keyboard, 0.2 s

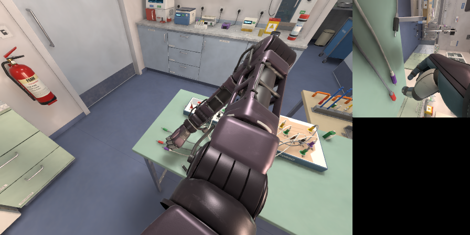R -31 511 308, -66 71 24, -34 0 -94, 9, tips 12 24 104, 13 55 105, 5 37 62, -8 34 55, -18 33 50. Base. Head -56 48. Camera 1412, 0 74 67, 100 0 0

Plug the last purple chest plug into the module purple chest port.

> a3 f4 s4 q1 x1
